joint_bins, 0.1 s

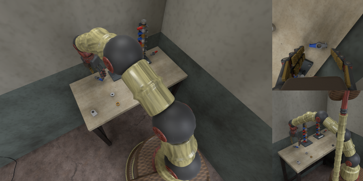R joints -26 28 28 65 -6 56 -111, 672 291 779, 7 -6 -100, 64 77 0, 85. Torso joints 25. Base. Camera 44 178 1502, 51 -13 -85, -25 -97 0

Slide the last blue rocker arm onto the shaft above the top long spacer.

128 129 128 128 128 128 128 164 128 128 128 128
